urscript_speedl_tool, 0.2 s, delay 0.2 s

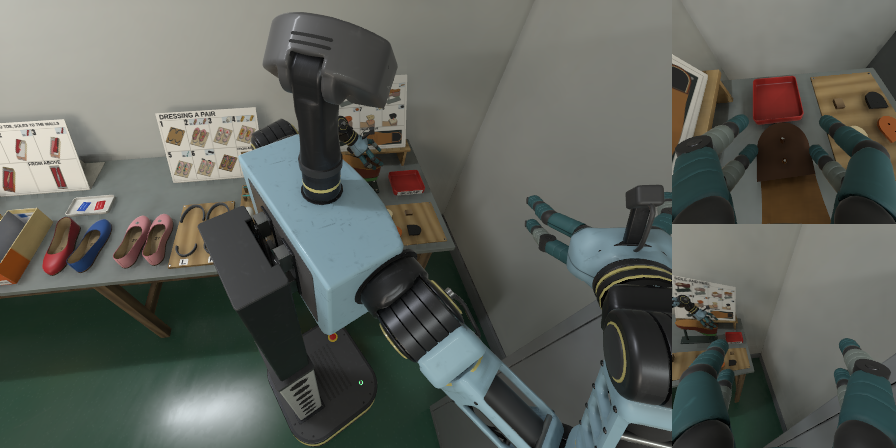R 332 298 253, 39 29 87, 90 -34 -29, 112, tips 19 -66 131, 19 66 131, -19 66 131, -19 -66 131. L 166 813 992, 73 68 -1, -1 0 -100, 73, tips 19 44 131, 19 -45 131, -19 -37 132, -19 36 131. Base. Camera 975, 0 78 62, 100 0 0

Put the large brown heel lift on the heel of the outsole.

speedl(in_tool([0.000, 0.000, 0.000, 0.00, 0.00, 0.00]), a=5) # right
rq_move(0) # right
set_thumb([0.000, 0.000, 0.000]) # right
set_index([0.000, 0.000, 0.000]) # right
set_middle([0.000, 0.000, 0.000]) # right
set_ring([0.000, 0.000, 0.000]) # right
speedl(in_tool([0.000, 0.000, 0.000, 0.00, 0.00, 0.00]), a=5) # left
rq_move(19) # left
set_thumb([0.000, 0.074, -0.004]) # left
set_index([0.000, -0.074, -0.004]) # left
set_middle([0.000, -0.127, 0.001]) # left
set_ring([0.000, 0.127, 0.001]) # left
set_base([0.000, 0.000, 0.00])
